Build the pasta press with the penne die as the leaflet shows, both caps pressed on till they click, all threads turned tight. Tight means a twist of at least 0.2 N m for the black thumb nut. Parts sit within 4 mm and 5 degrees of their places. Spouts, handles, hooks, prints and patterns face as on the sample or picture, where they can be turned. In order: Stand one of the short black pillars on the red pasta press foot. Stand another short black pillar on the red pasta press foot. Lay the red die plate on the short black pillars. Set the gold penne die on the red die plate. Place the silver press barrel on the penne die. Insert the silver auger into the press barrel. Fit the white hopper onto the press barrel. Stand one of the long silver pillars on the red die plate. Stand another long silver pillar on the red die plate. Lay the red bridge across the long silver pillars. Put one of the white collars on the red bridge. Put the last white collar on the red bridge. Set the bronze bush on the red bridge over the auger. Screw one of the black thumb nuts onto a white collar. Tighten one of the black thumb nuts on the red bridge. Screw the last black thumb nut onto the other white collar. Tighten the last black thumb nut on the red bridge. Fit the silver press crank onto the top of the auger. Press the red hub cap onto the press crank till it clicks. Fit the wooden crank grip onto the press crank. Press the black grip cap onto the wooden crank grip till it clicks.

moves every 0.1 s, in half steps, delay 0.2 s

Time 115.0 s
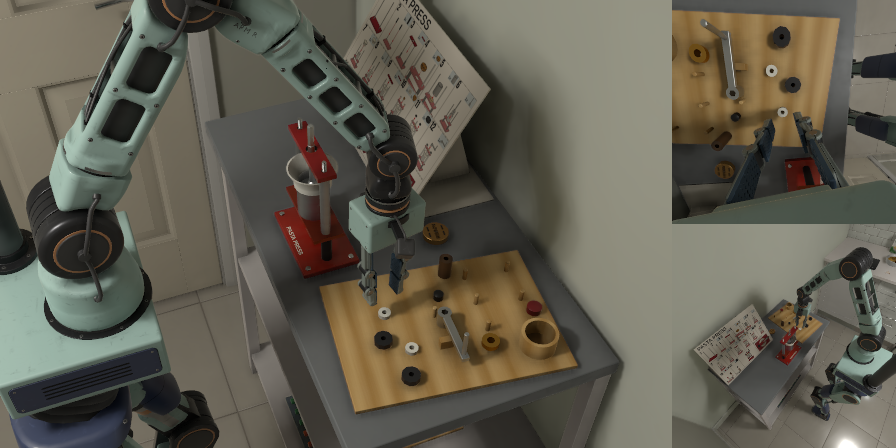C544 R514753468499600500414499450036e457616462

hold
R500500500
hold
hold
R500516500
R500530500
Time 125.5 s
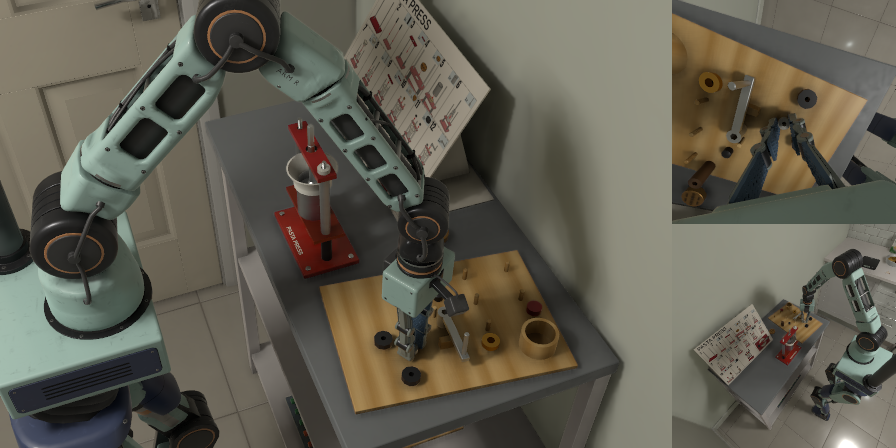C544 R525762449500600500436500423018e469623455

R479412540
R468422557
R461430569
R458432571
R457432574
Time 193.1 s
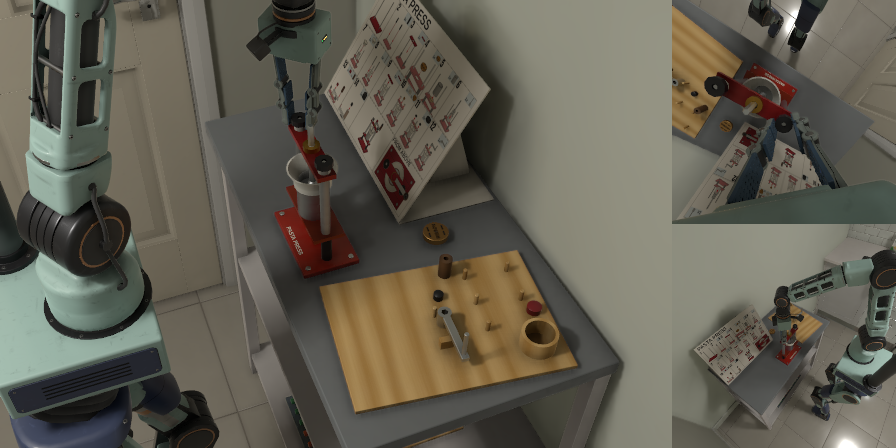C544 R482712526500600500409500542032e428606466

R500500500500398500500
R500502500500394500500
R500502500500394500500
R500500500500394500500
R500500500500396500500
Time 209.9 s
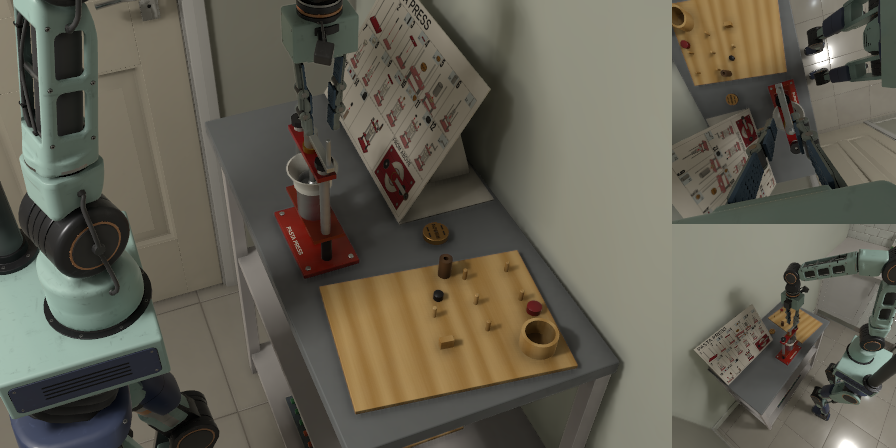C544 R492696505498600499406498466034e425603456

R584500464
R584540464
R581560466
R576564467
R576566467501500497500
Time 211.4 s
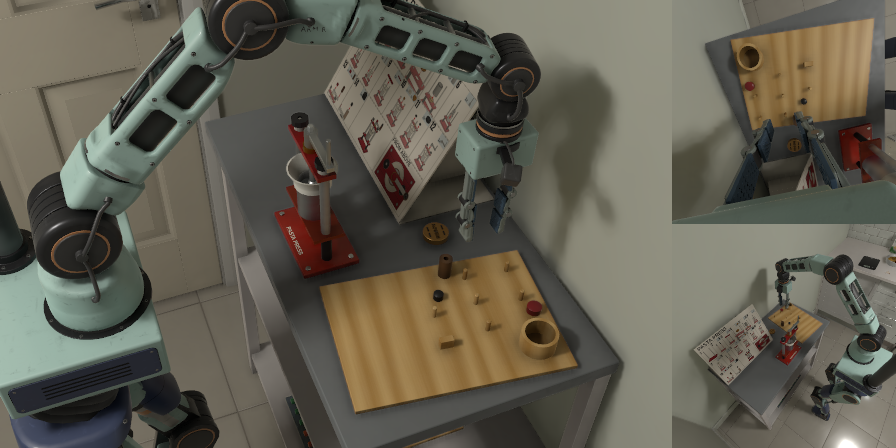C544 R554730478499600500406499465040e471627466

R573564469
R562564474
R547560481
R529546490
R516534495
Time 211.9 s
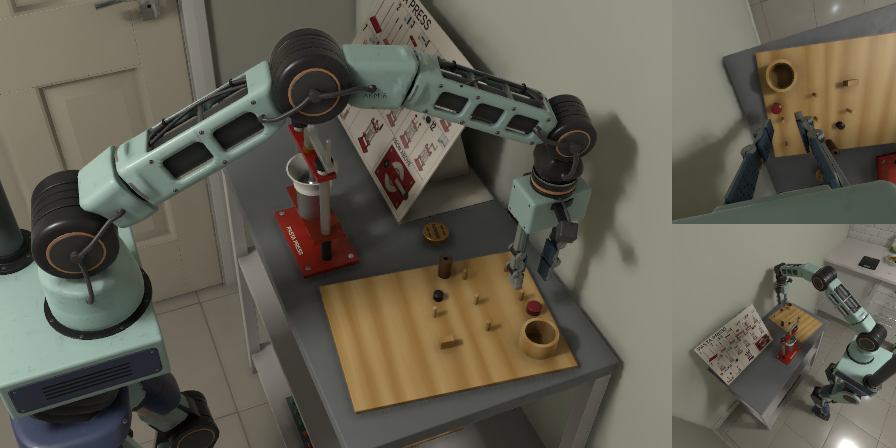C544 R572748469498600500406498465040e489648463

R504520499
R501510502
R499504503
hold
R500500500
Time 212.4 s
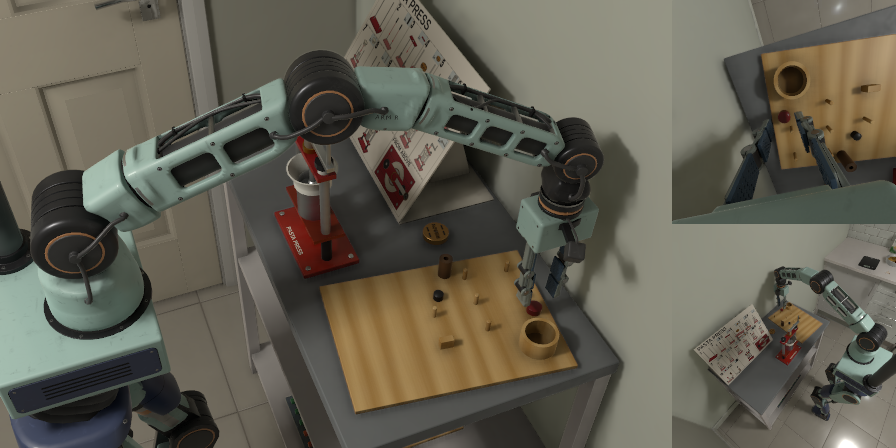C544 R575755468499600500406499465040e493656462

hold
hold
R500518500
R500536500
R500542500
R500534500
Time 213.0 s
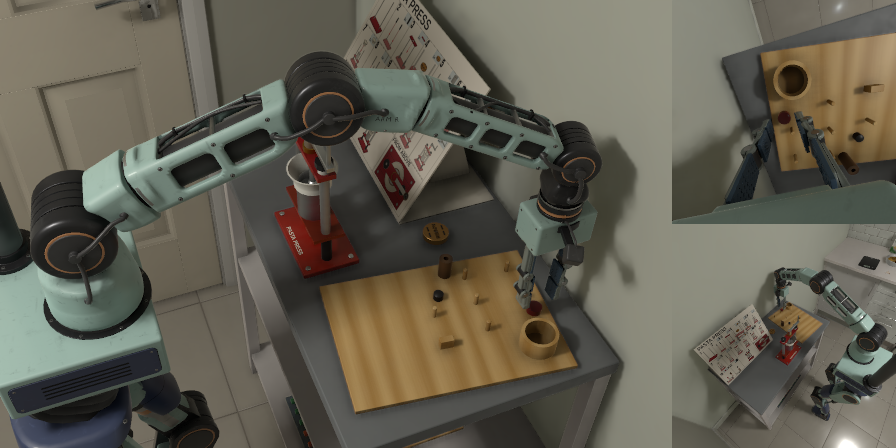C544 R575757468500600500406499465040e493656462

R500520500
hold
hold
R500500500500500500472
hold
hold
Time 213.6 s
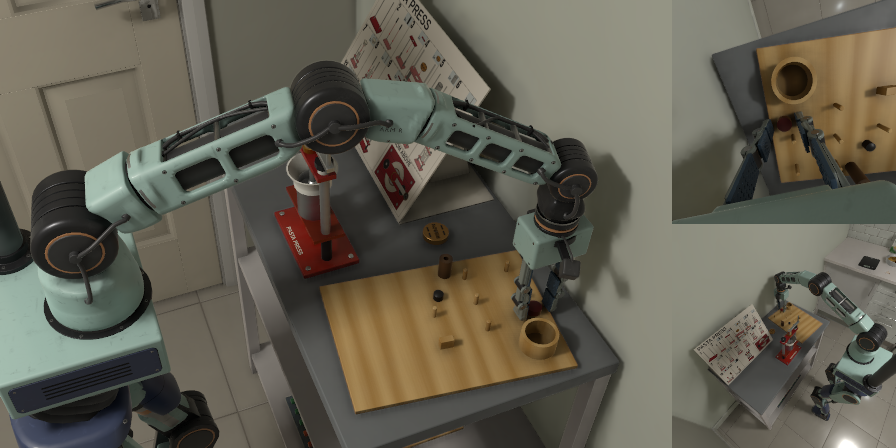C544 R575763468499600500406499465040e494660463

hold
hold
hold
hold
hold
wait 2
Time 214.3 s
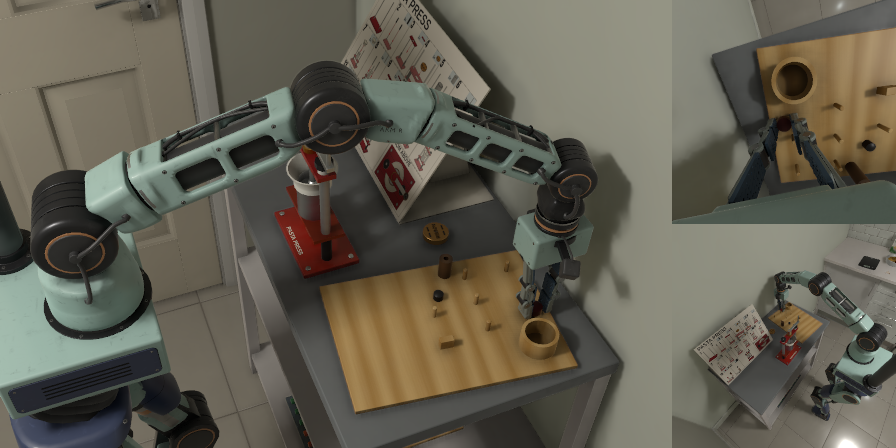C544 R575763468499600500406499465023e494660463

hold
hold
R500478500
R497454499
R489426505
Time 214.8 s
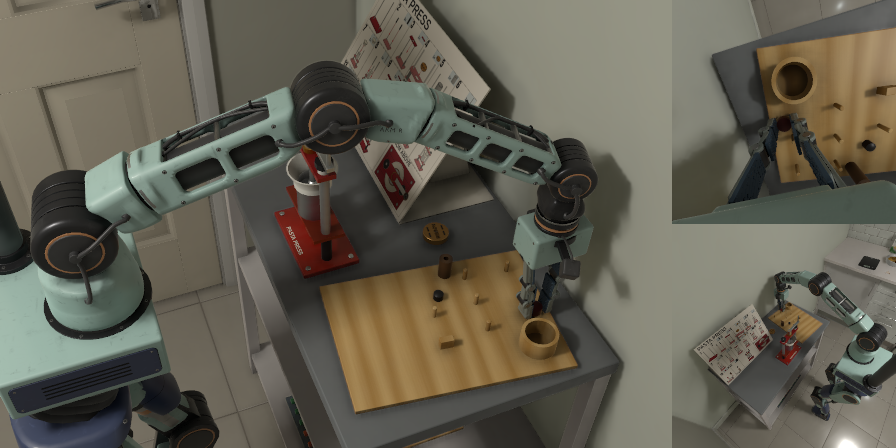C544 R575763468499600500406499465023e494660463

R474412512500498500500
R450416526500494500500
R429430535500492500500
R417438541499490503500
R413440543499490503500e432422506
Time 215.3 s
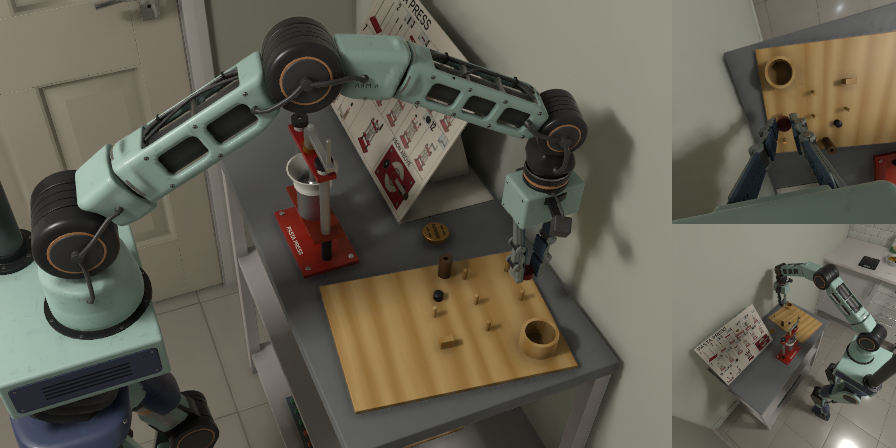C544 R567743472501600500407501463023e486645464

R413444543499490503500e432430502
R413444543499490503500
R413444543499490503500
R416444543499492503500
R415444542499490503500
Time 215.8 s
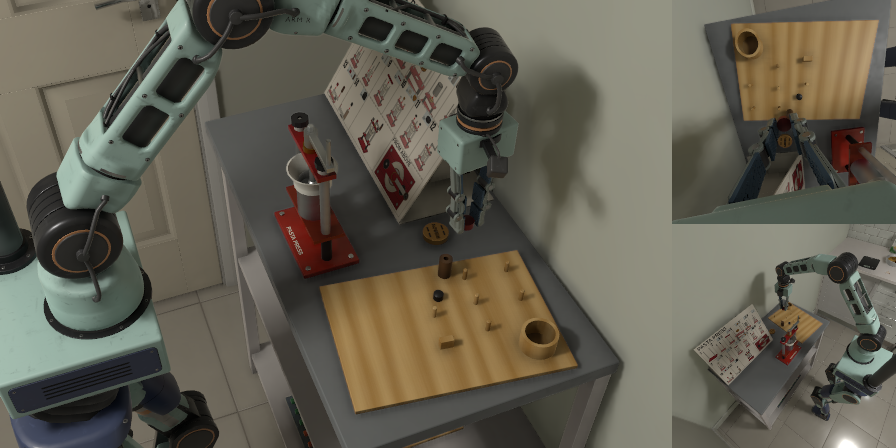C544 R544727484501600500411500454023e467623466

R415444542499490503500
R413442543501490502500
R415444542501490502500
R415444542499490503500
R414444544498490501500
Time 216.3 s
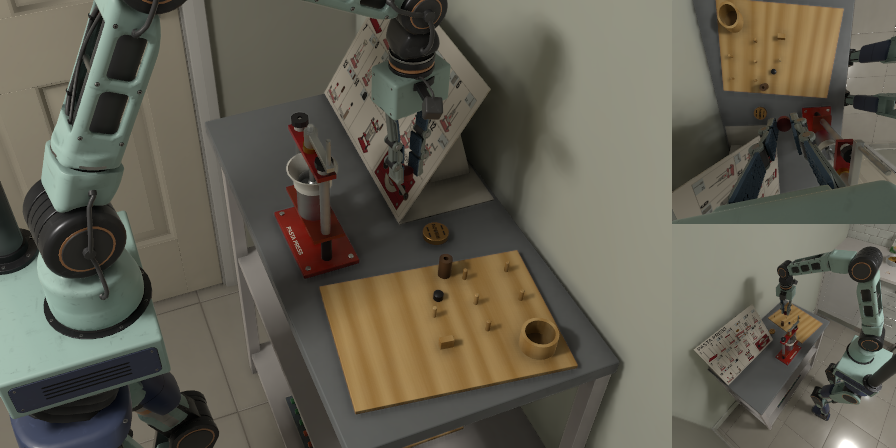C544 R520711495500600500416500446023e446611464

R414448544498492501500
R412450544501490502500
R415460542501490502500
R426474537499492503500
R447496528499494503500
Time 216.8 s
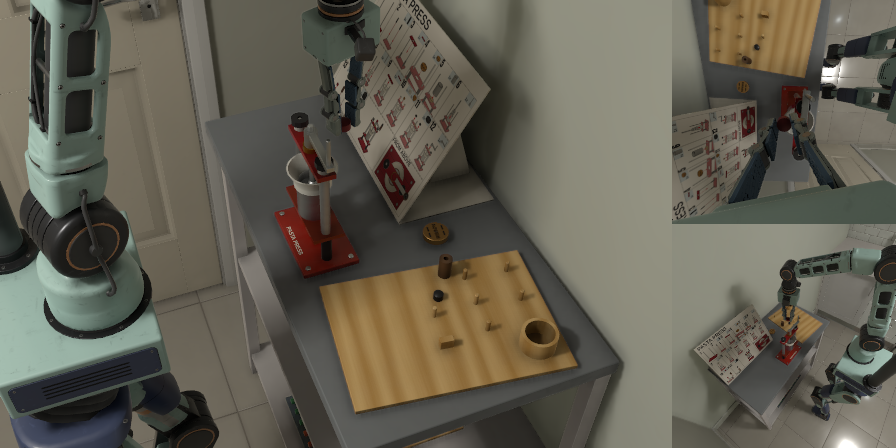C544 R497697507501600500421500438023e429604458

R469514518
R487518506
R497512502
hold
hold
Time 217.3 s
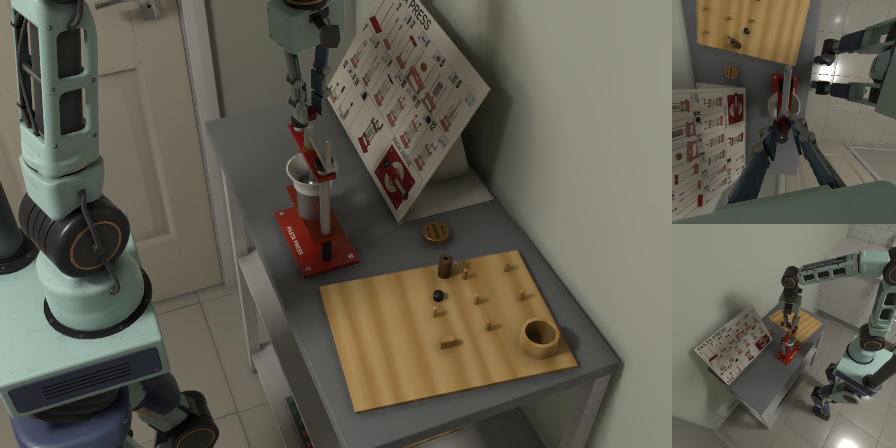C544 R486697512499600499424499436023e424603456

R502500499
hold
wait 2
R500510500
R500518500
R500520500
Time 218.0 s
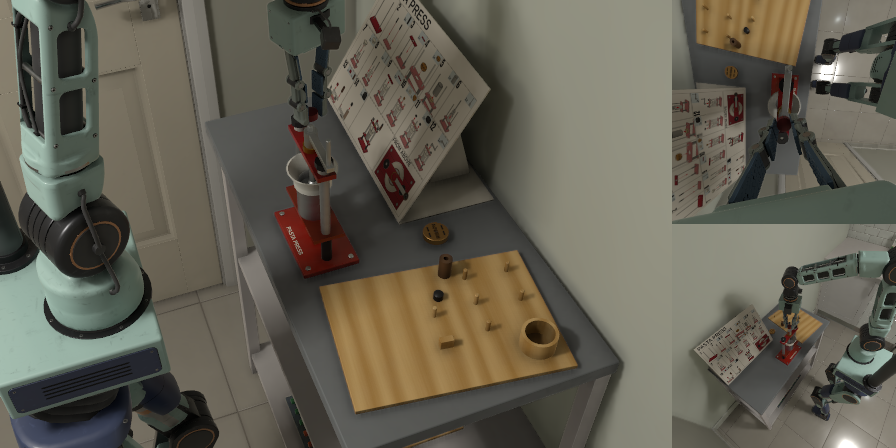C544 R487698512499600500423499436023e424603456

R500516500
R500514500
R500514500
hold
hold
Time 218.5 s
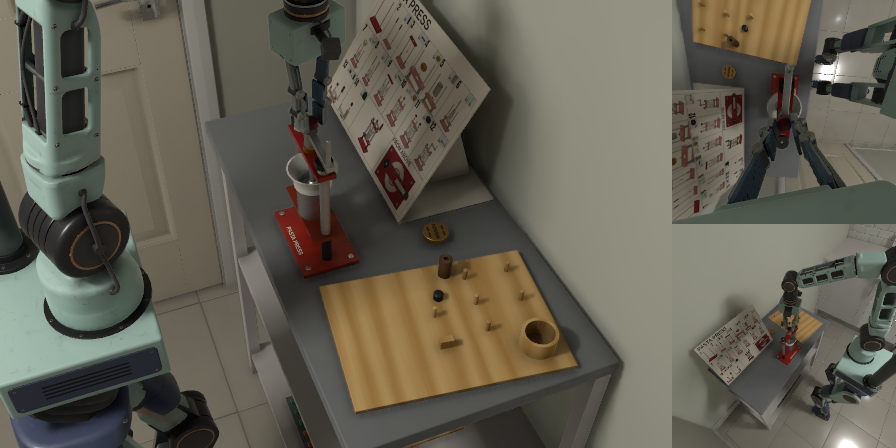C544 R487702512499600500423499436023e425603457

hold
R500504500
R500508500
R500510500
R500514500
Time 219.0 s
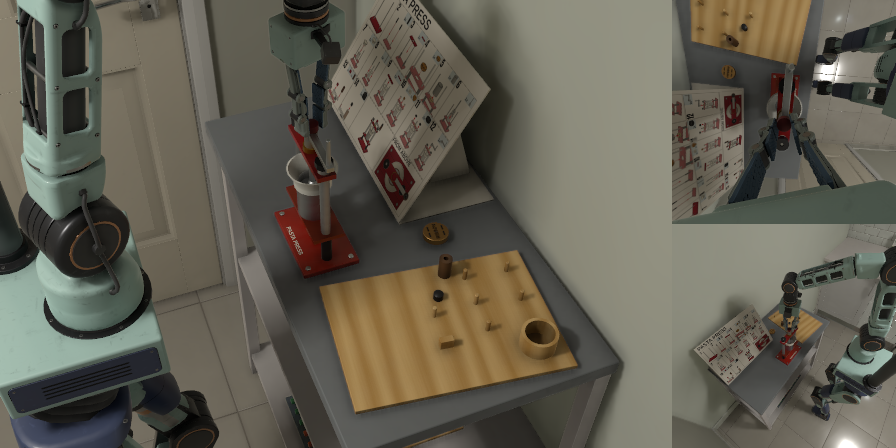C544 R487704513500600500423500436023e425603457

R500518500
R499520498
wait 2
R500524500
R500528500
hold
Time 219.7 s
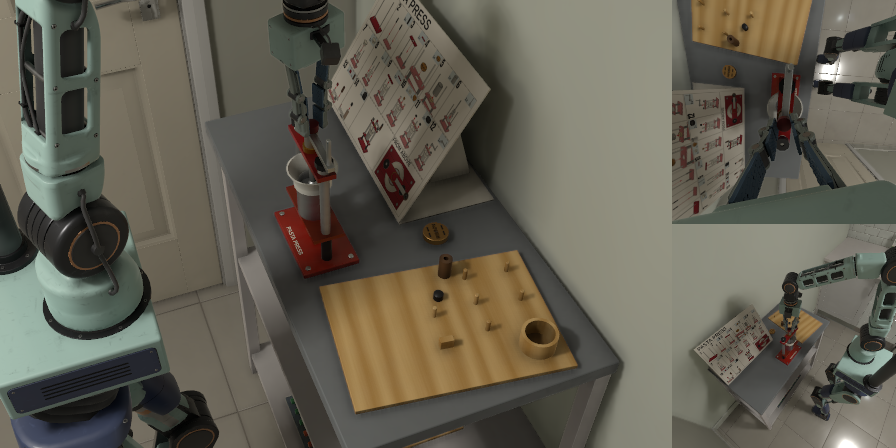C544 R487704512500600500423500436023e425603457

hold
R499518498
R499510498
R500504500
R500498500
R500496500
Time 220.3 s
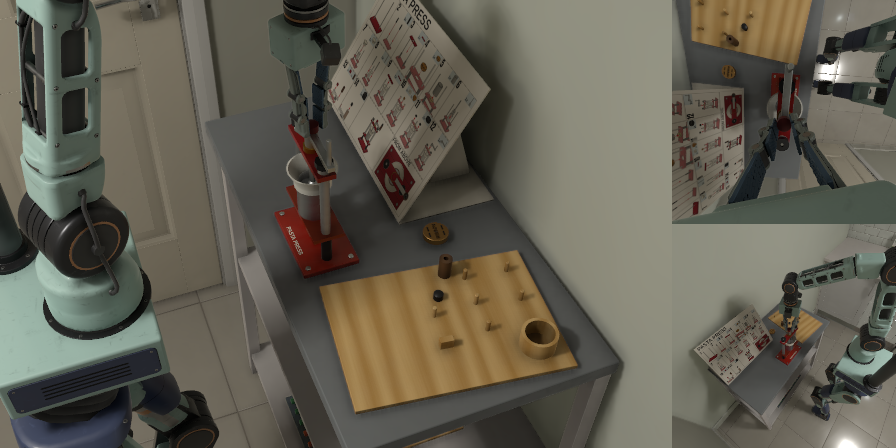C544 R487704512500600500423500436023e426604457

hold
hold
hold
R500502500
R500504500500500500510
R500504500
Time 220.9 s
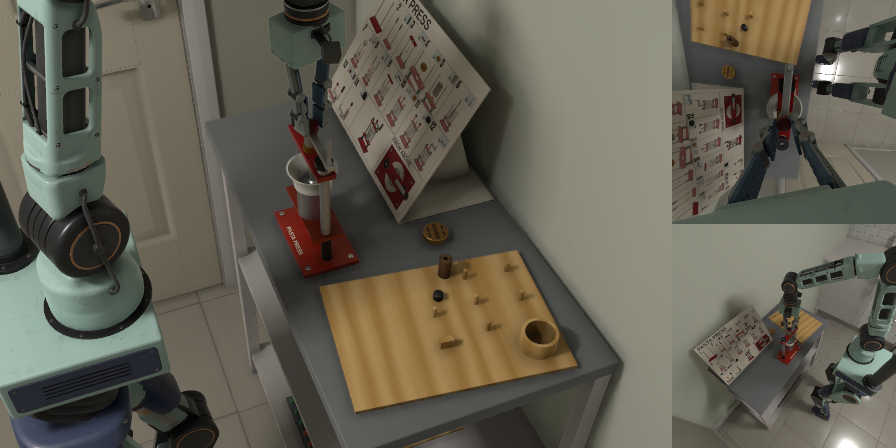C544 R487703512499600500423499436023e425604457

hold
hold
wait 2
R500480500
R507460496500500500505
R533456485
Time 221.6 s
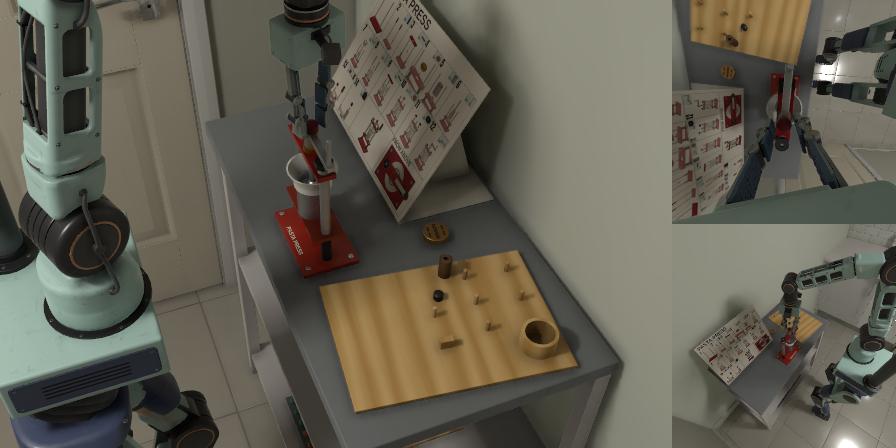C544 R487704512499600500423499436033e426604457

R563468473
R581502466
R582538465
R579566467
R573578469
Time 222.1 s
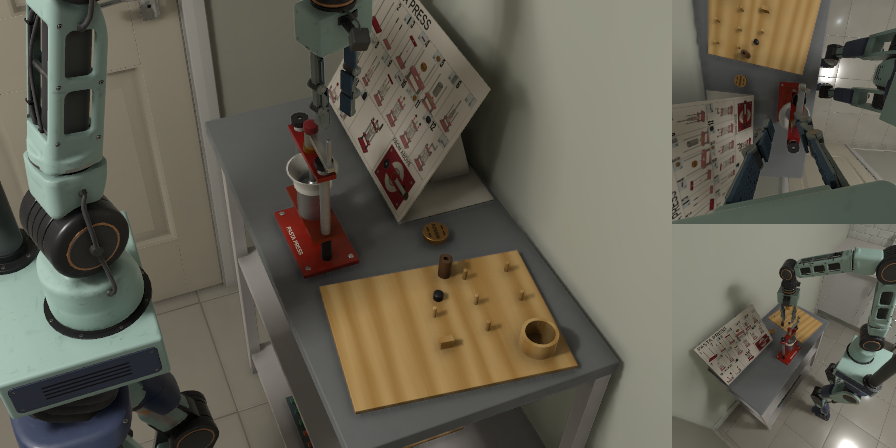C544 R498696507499600500424499436038e429604458

R568582469
R567584470
R565584472
R567582470501500497500
R568580472
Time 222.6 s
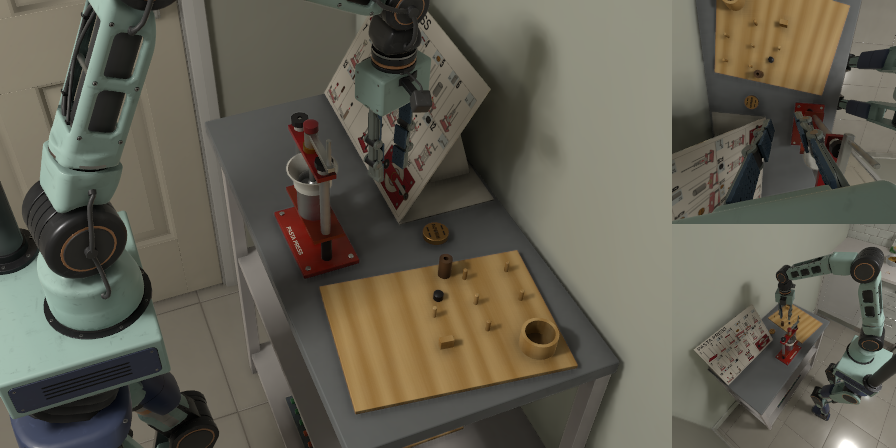C544 R518717498499600499424499436038e446611465

R565582472
R558576476
R551566479
R535552484
R521538491
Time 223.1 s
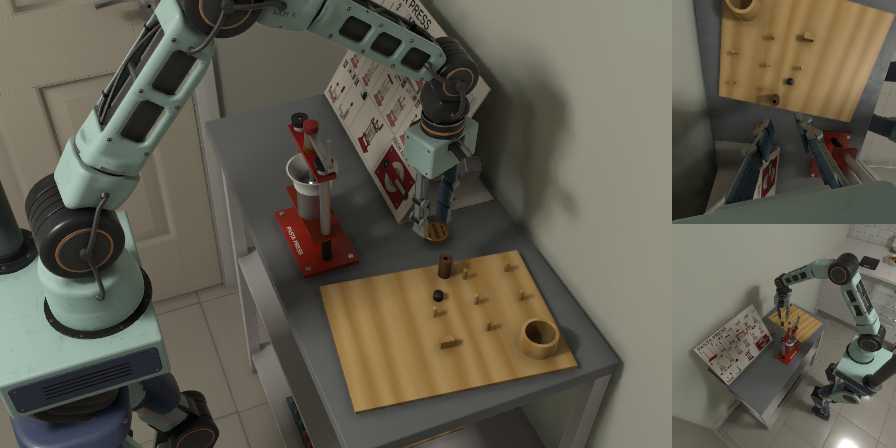C544 R536739491499600500424499436038e465623469

R508522497
R503512501
R500504500
hold
hold
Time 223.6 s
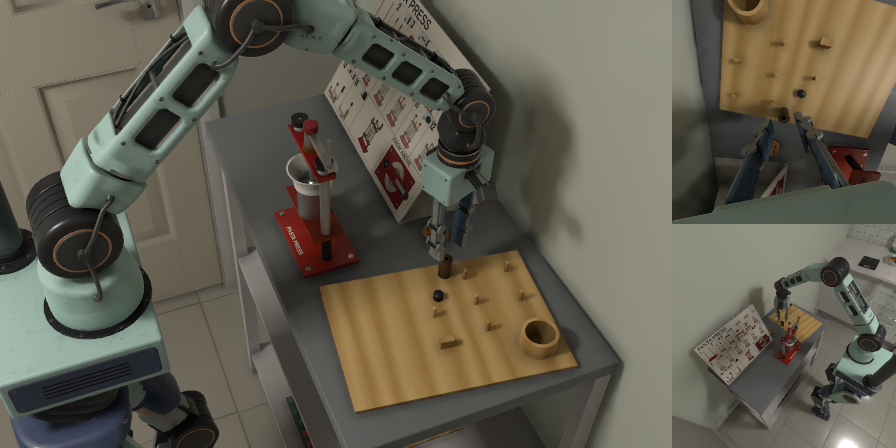C544 R541748488500600500424500436038e471628470

hold
R500514500
R500530500
R500542500
R500540500
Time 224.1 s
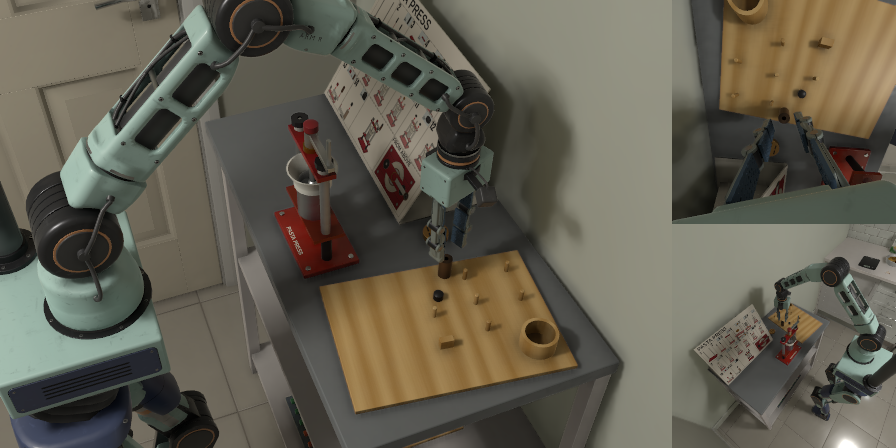C544 R541749488500600500424500436038e471629470

R500532500
R500524500
R500514500
hold
hold
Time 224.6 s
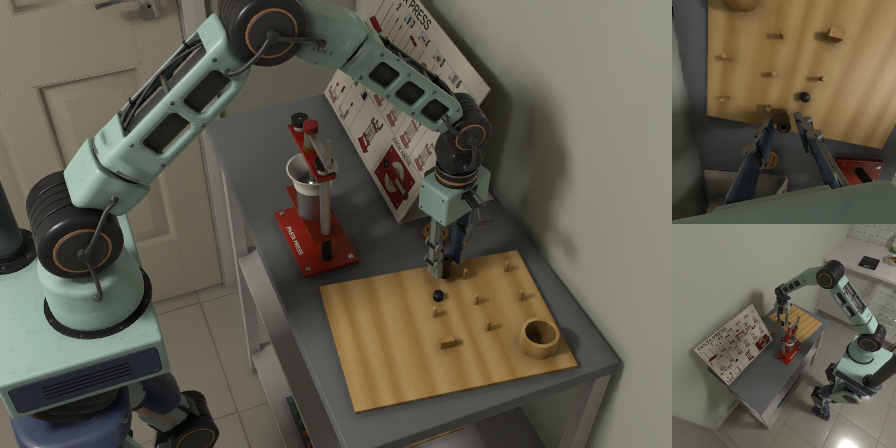C544 R541759488500600500424500436038e475633471

R500498500500500500472
hold
hold
hold
hold
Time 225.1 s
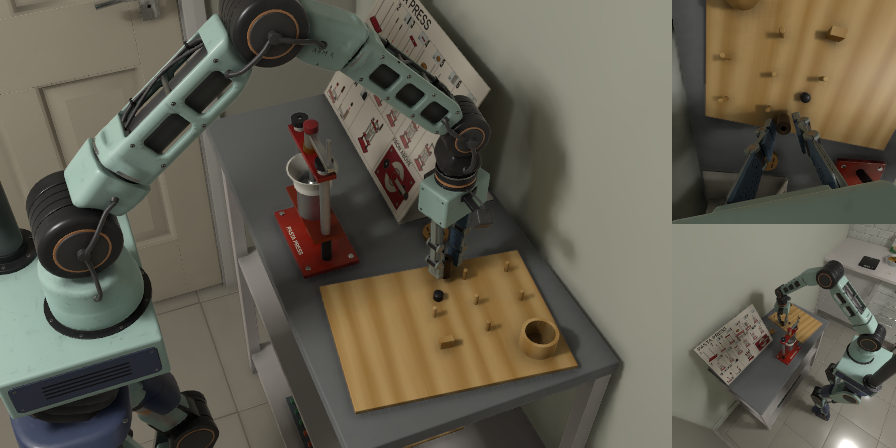C544 R541760488500600500424500436025e475633471

hold
hold
hold
R500482500
R500458500
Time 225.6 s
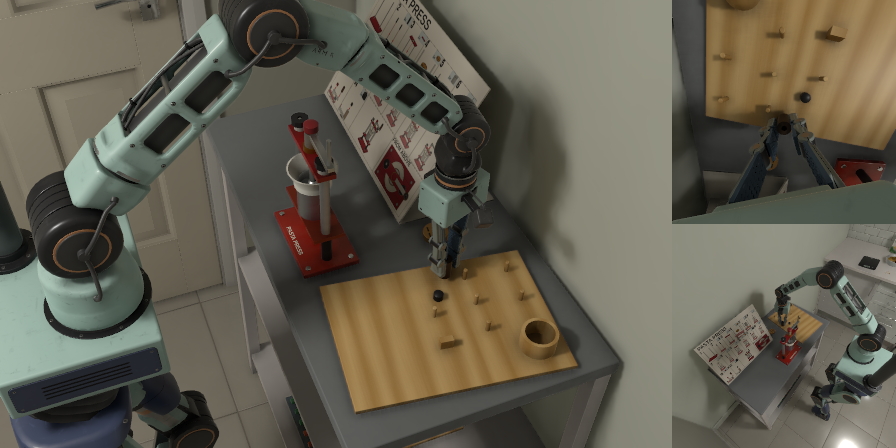C544 R541760488500600500424500436021e475633471

R496430501
R487412502
R469406501
R455408501
R446410502501500502500
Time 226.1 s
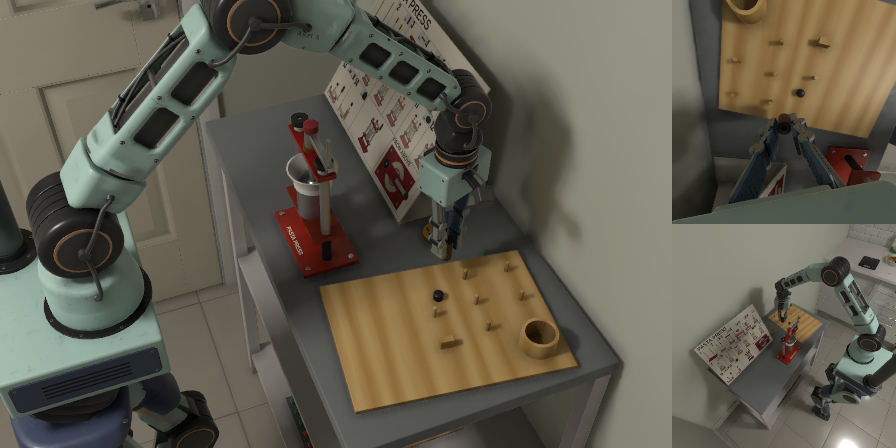C544 R540746488500600500423500436021e469626469

R443412501
R442414502
R440414504
R440414504
R442412502
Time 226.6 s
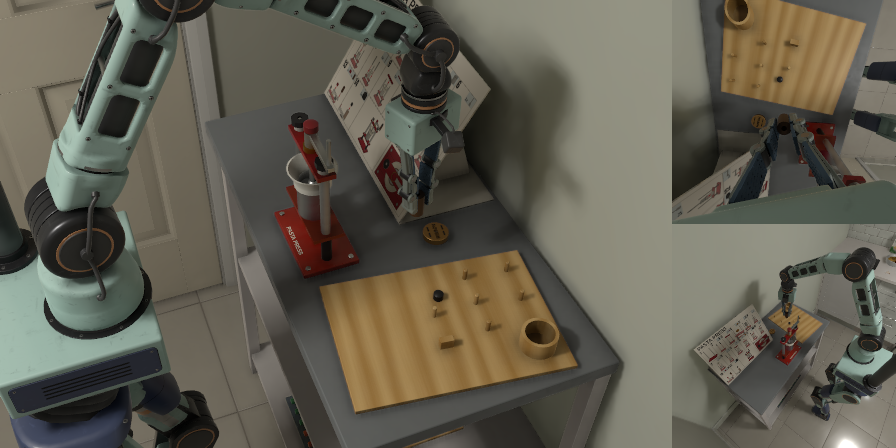C544 R526721489501600501424501436020e450612463

R441412501501500502500
R440414504
R440414504
R443416504499500503500
R445426503
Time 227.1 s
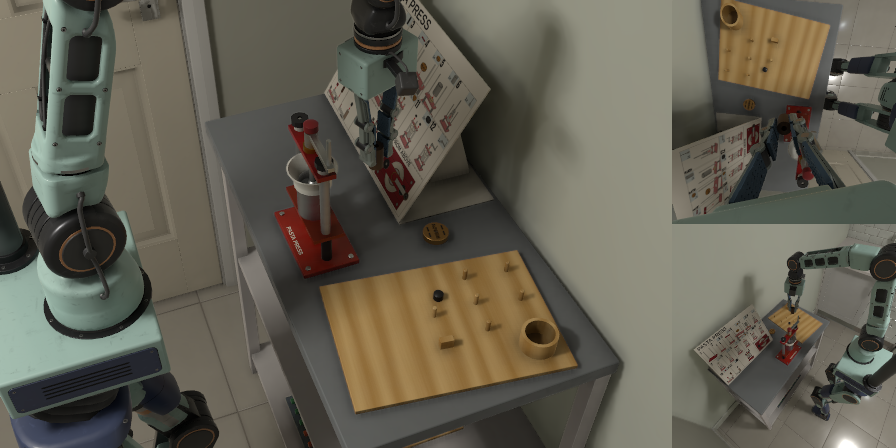C544 R509697490501600502424502436020e431604455

R452444503
R468480502501500502500
R484512501
R496520501
R500512500
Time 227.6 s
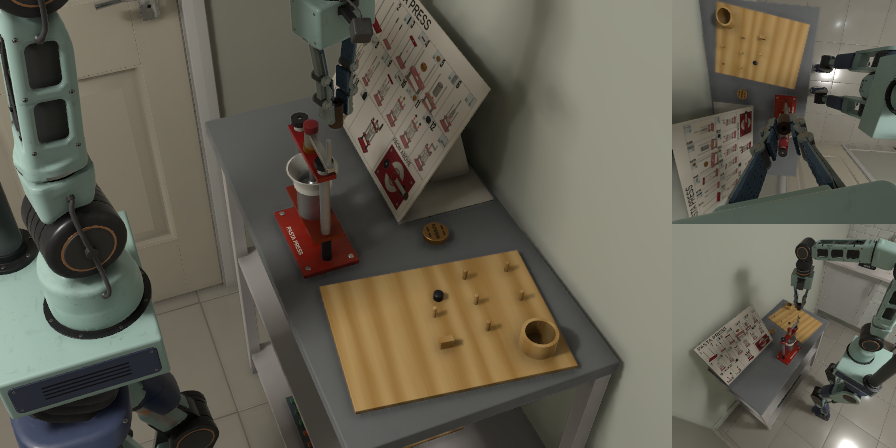C544 R496681490500600502424501436020e418602448

R500506500
hold
hold
hold
R498508504
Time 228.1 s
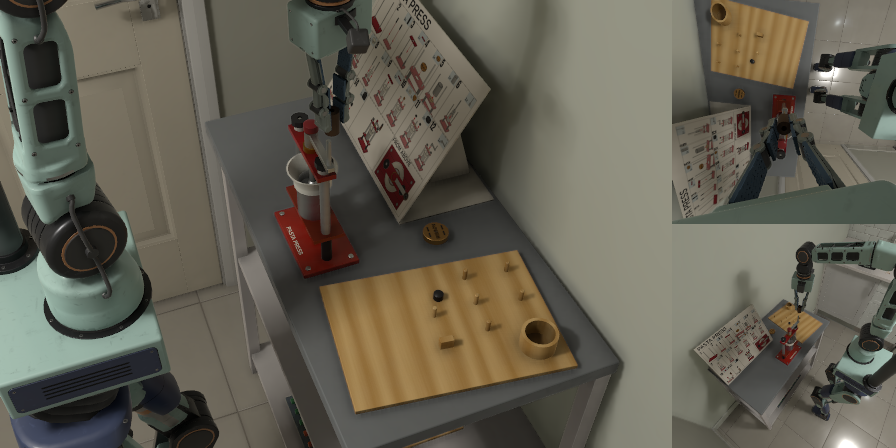C544 R495684491499600502424501436020e418602448

R494516509
R494520509
R494520506
R498516504
R498514501
R500514500
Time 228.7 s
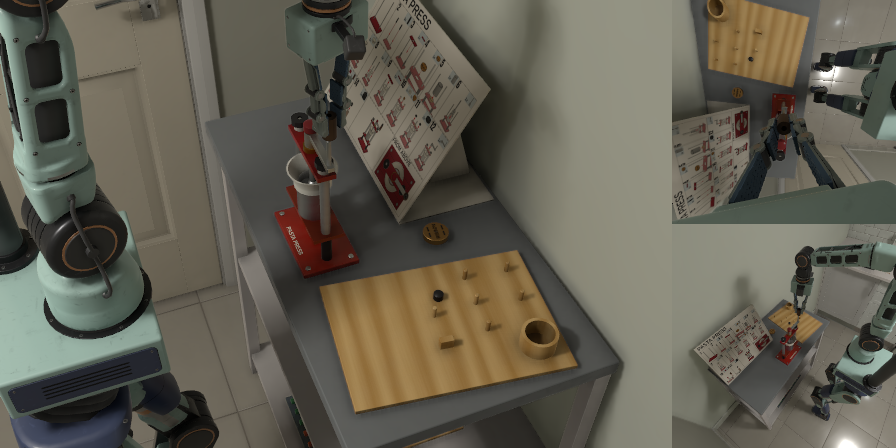C544 R494688492500600502424501435020e419602449

R500512500
R500508500
R500502500
hold
hold
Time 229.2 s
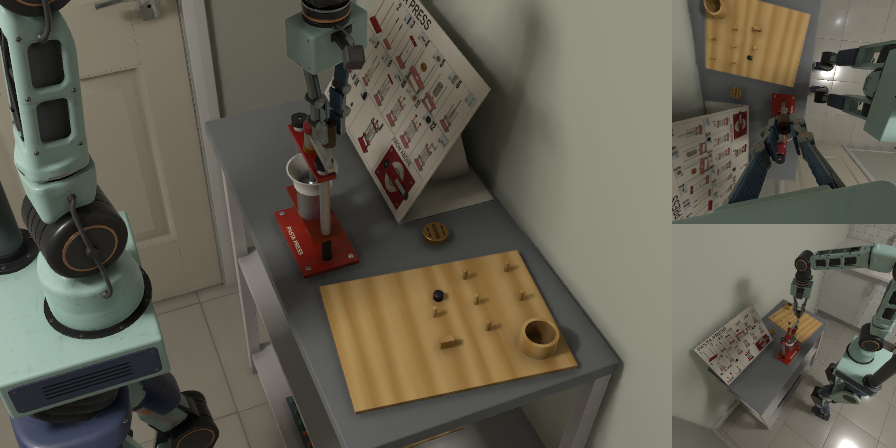C544 R494691492500600502424501436020e419602449

R500516500
R500534500
R500542500
R500538500
R498528501
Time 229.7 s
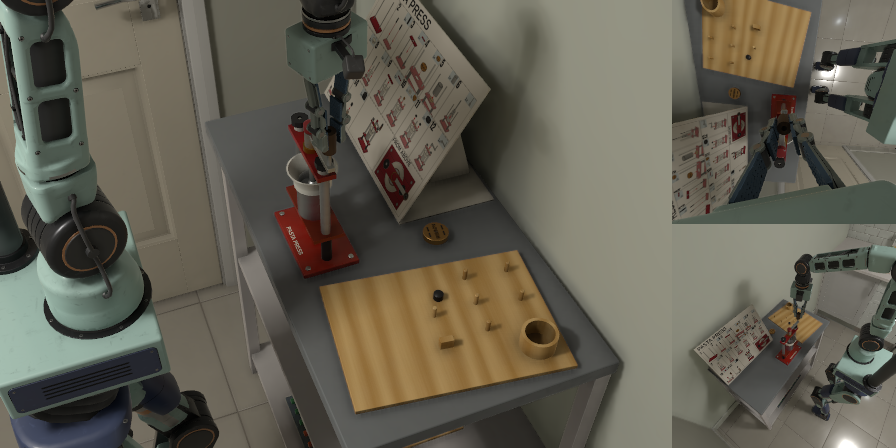C544 R494696492499600502424501436020e420602450

R500518500503500501511
R500508500
R500502500500500500500
hold
hold
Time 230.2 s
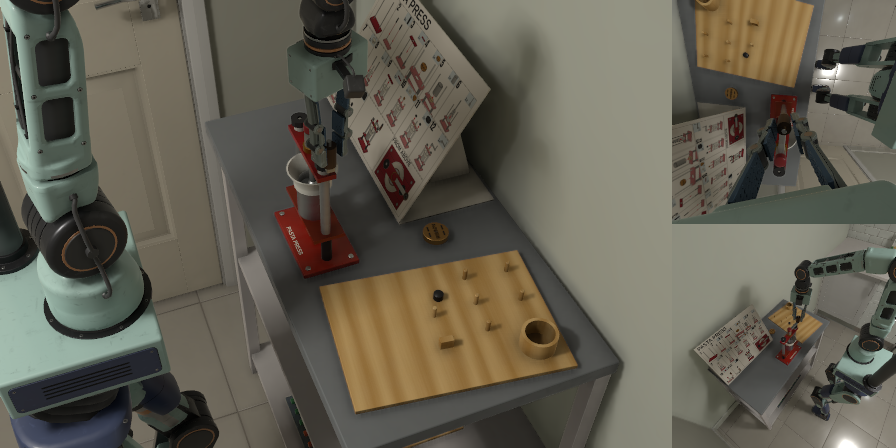C544 R494701492499600503424501436031e421602450

hold
R500480500
R503458501
R513436494500502500503
R527434490500504500503
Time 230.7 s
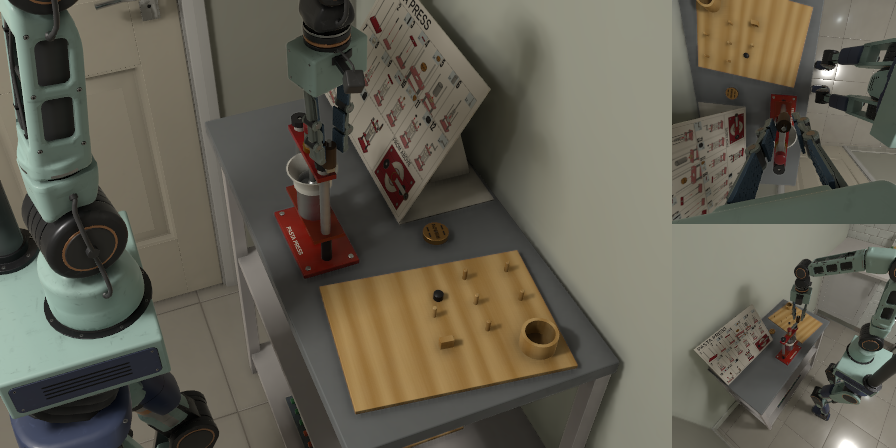C544 R494698493499600503424501435031e421602450

R547478481500504500500
R561536477498506501500
R566574476498508501500
R556586480499506498500
R549590480499506498500
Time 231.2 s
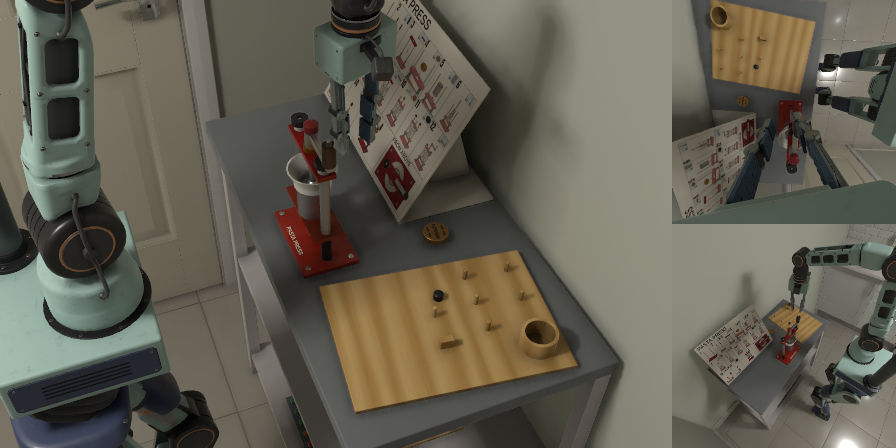C544 R505694488499600502421500439034e425603452

R552592480499506498500
R552590480499506498500
R551592479499506498500
R550590481499506498500
R552592480499506498500
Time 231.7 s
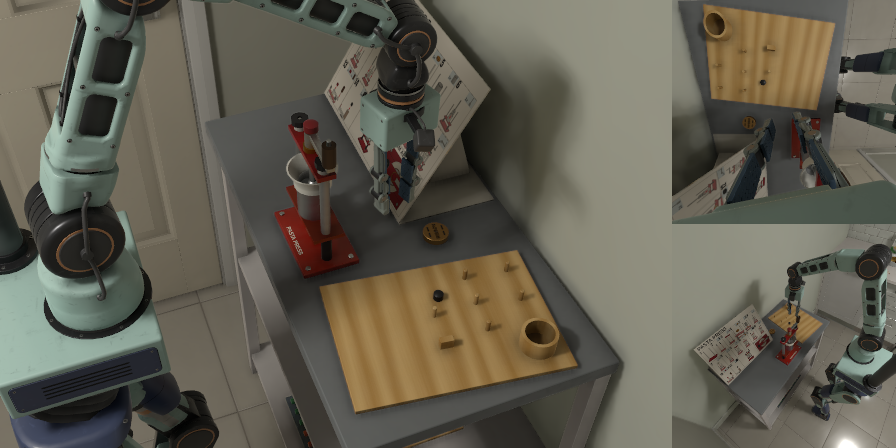C544 R519719482499600501417500444034e443608459

R552590480499506498500
R547586481501506497500
R542578484501504497500
R534570487499504498500
R523554492
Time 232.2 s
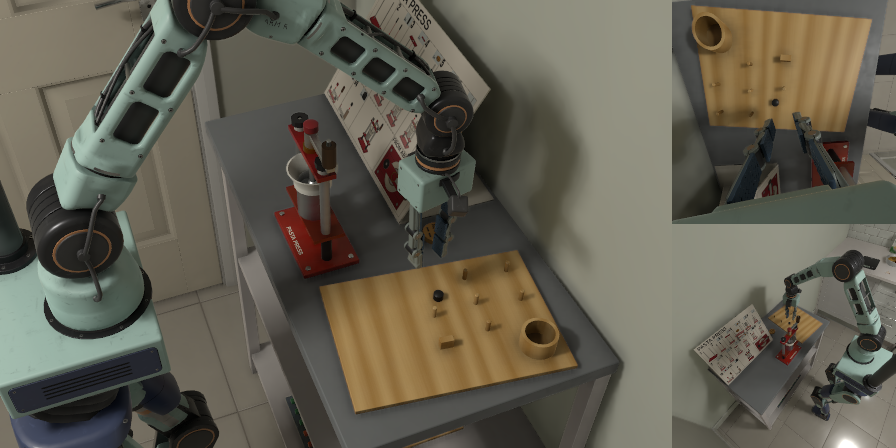C544 R533743477499600500414499448034e462619464

R514536496
R506518498
R502510499
hold
hold
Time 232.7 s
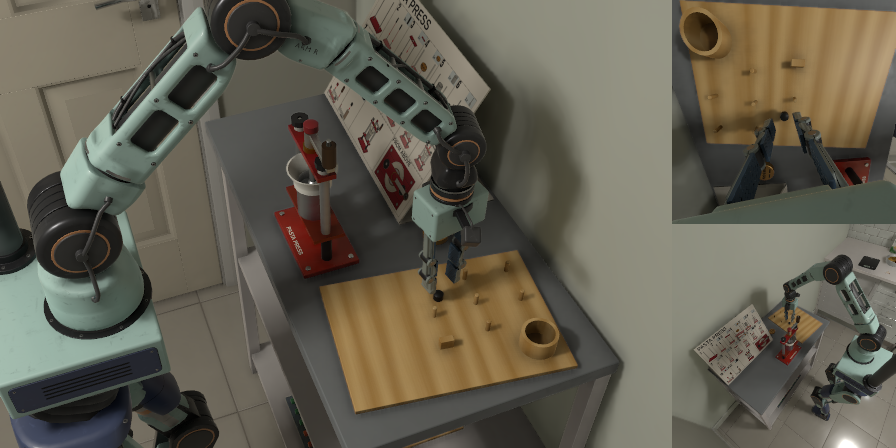C544 R537754475499600500414499450034e471627466

hold
R498518501
R498536501
R500542500
R500532500
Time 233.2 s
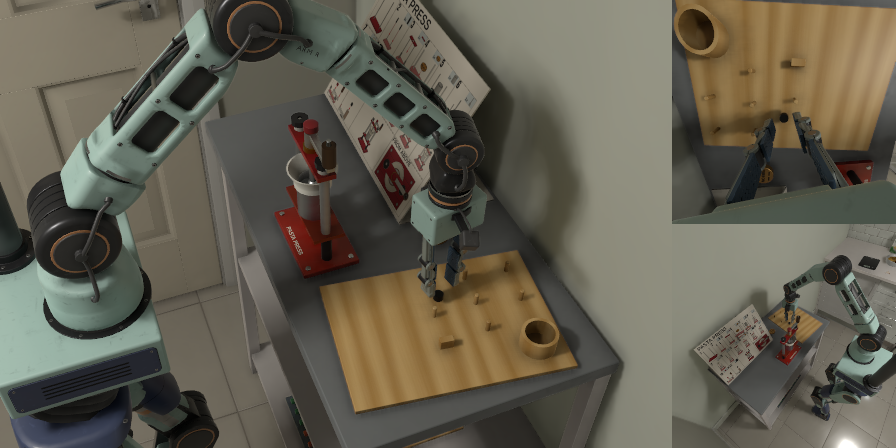C544 R537758475500600500414500450034e472628466

R500518500
hold
hold
R500498500500500500474
hold
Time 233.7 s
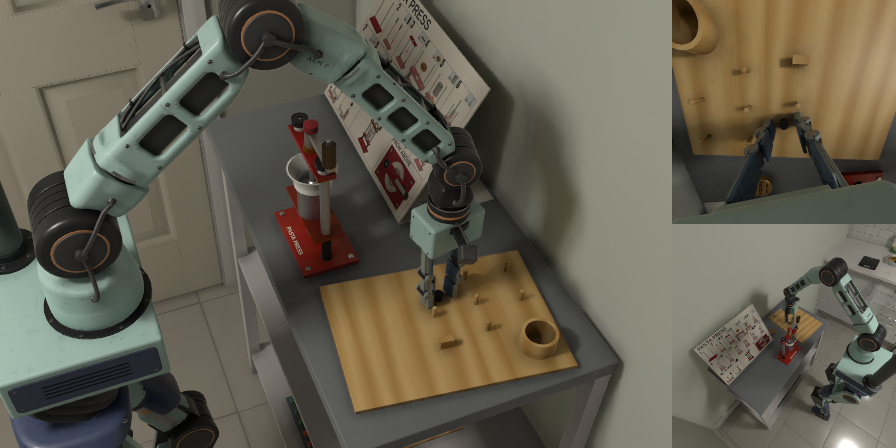C544 R537763475500600500414499450034e475631467

R500500500
hold
hold
hold
hold
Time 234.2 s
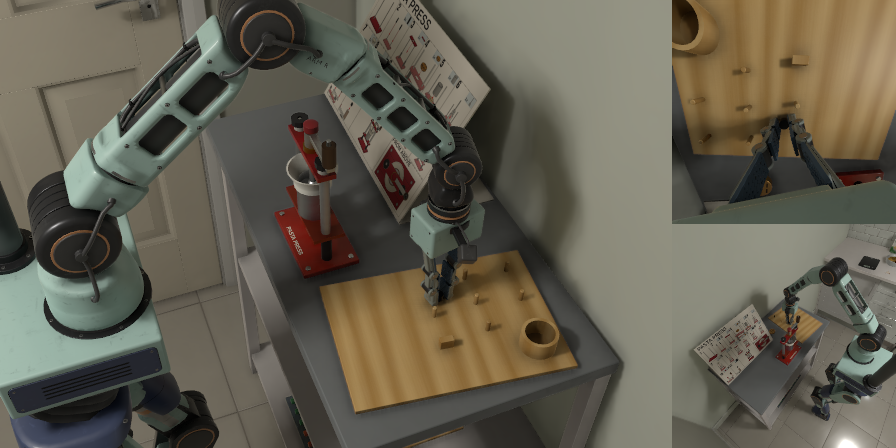C544 R537763475500600500414499450016e475631467

hold
R500482500e492490488
R500460500
R496430501
R489412505
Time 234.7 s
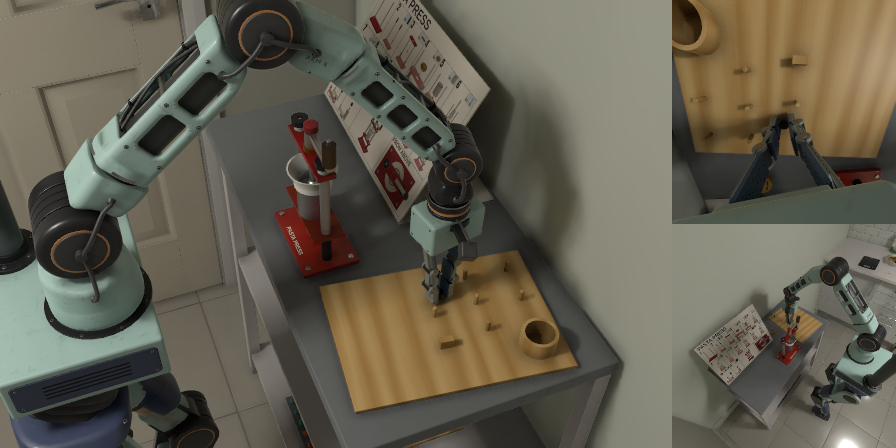C544 R537761475500600500414500450015e474631466

R475406509500498500500
R461406514500494500500
R451410516501494502500
R446412519501494502500
R445414522501494502500
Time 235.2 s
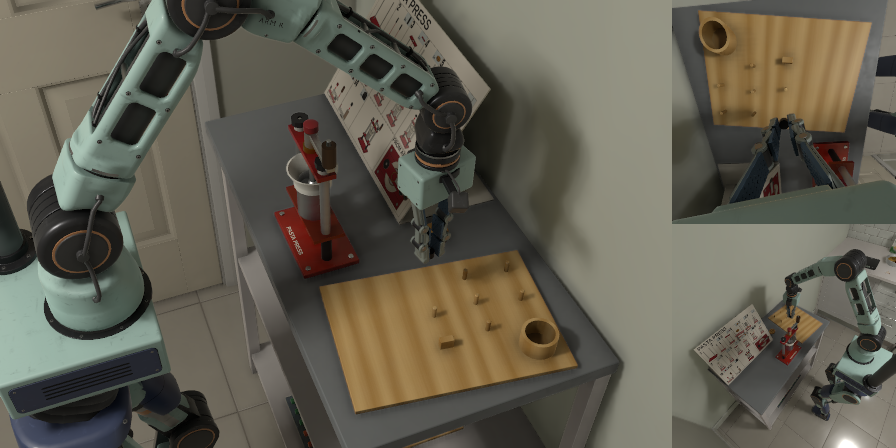C544 R531737478501600500415501447015e461619463

R445414522499494503500
R446414519499494503500
R446414519501492502500
R446414519501492502500
R447414521502494503500
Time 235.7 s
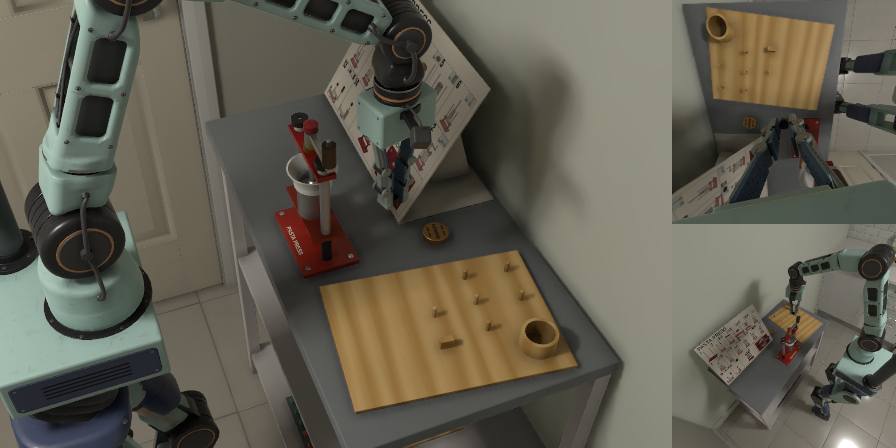C544 R516713483501600501418501442015e441608458

R447414521502494503500
R447418521501494502500
R448430520499494503500
R454446518499494503500
R468478514
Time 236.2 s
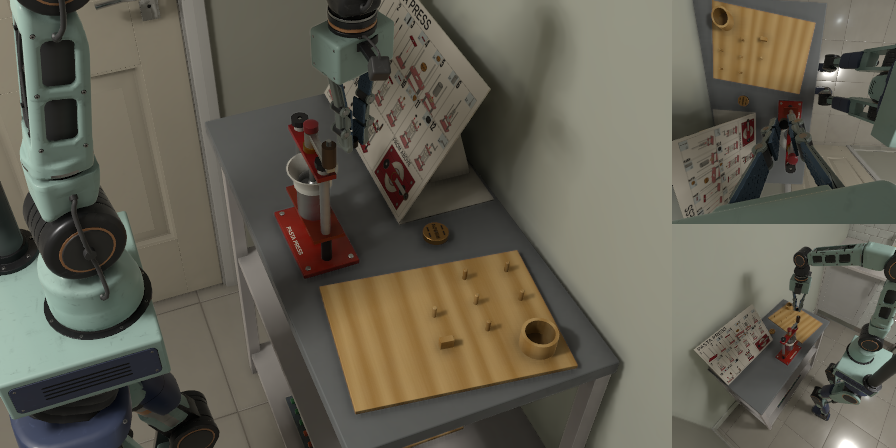C544 R501690489500600503422502437015e424603451

R483508507501498502500
R495516503
R498510501
R500504500
R500502500
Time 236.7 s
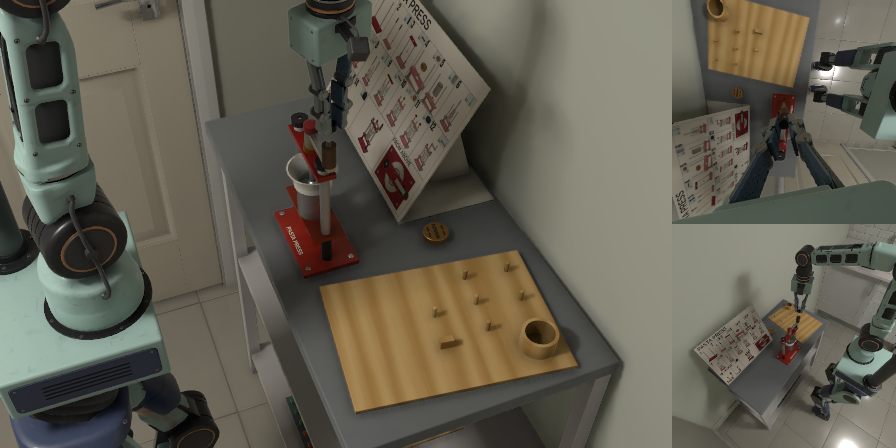C544 R495687491499600503424501435015e419602449

hold
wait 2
R499508503
R496518505
R496520505
R496518505
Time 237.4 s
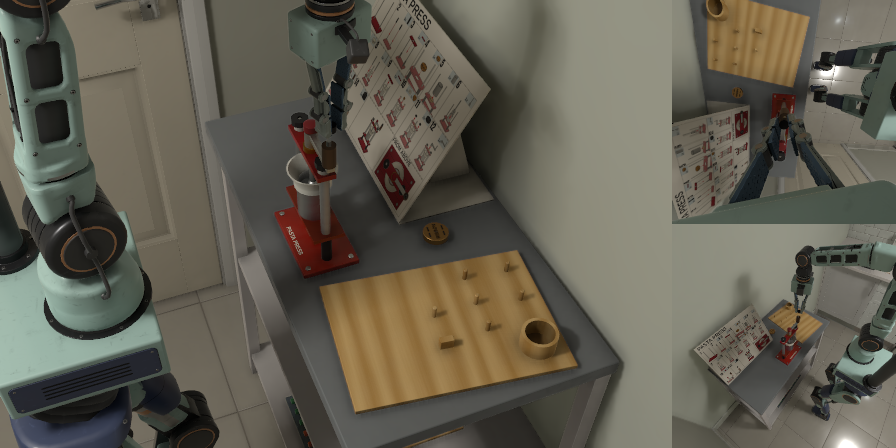C544 R495688491499600503424501435015e419602449

R498516504
R498514501
R500512500
R500512500
R500508500
